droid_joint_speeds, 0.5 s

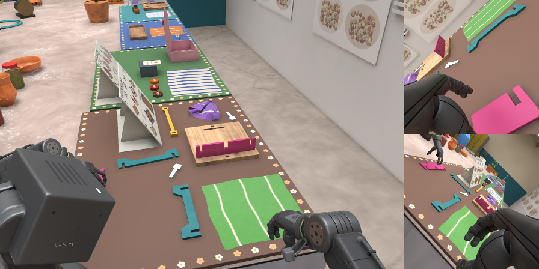R joints 107 71 -93 117 108 -52 -10, 472 -191 230, 10 15 -98, 57 80 18, 26, tips 12 20 104, 20 59 105, 5 59 105, -8 34 55, -18 33 50. L joints 71 84 -80 77 120 -54 -53, 490 510 68, 2 -1 -100, -83 56 -2, 81, tips 13 11 103, 20 -88 105, 5 -90 105, -9 -33 56, -18 -33 50. Torso joints 637. Base. Camera -67 -355 851, 70 48 -52, 55 -83 -2

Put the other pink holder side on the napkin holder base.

[0.01, 0.00, 0.01, 0.00, 0.01, -0.01, 0.00, 0.67, 0.000, 0.000, 0.000, 0.000, 0.000, 0.000, 0.000, 0.000, 0.000, 0.000, 0.000, 0.000, 0.000, 0.000, 0.000, 0.02, -0.18, -0.18, -0.33, 0.21, -0.07, -0.38, 0.00, 0.000, 0.000, 0.000, 0.000, 0.000, 0.000, 0.000, 0.000, 0.000, 0.000, 0.000, 0.000, 0.000, 0.000, 0.000, -0.004, 0.000, 0.000, 0.000]
